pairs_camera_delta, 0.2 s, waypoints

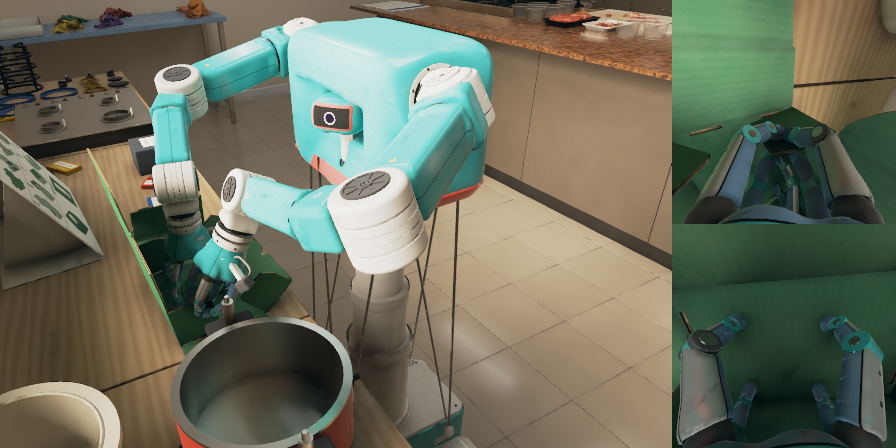R -266 115 1008, 4 87 49, -31 47 -82, 106, tips 0 -60 123, 57 0 123, 0 59 123, -58 0 123. L -221 140 870, -42 87 28, -19 22 -96, 1, tips 0 7 120, 8 0 122, 0 -7 123, -7 0 123. Base. Camera 607, -4 -87 -50

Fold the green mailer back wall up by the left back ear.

R: position x=-3 y=+11 z=+10 rotation rx=+0.3 ry=+0.3 rz=+0.1 grip=-1 thumb thumb_x=+0 thumb_y=+1 thumb_z=+0 index index_x=-5 index_y=+0 index_z=+1 middle middle_x=+0 middle_y=+0 middle_z=+0 ring ring_x=-9 ring_y=+0 ring_z=-1 | L: position x=+4 y=+9 z=+7 rotation rx=+0.2 ry=+0.2 rz=-0.3 grip=-1 thumb thumb_x=+0 thumb_y=-12 thumb_z=-7 index index_x=-21 index_y=+0 index_z=-15 middle middle_x=+0 middle_y=+24 middle_z=-18 ring ring_x=+24 ring_y=-1 ring_z=-17 | base forward=+0 left=+0 turn_left=+0.0
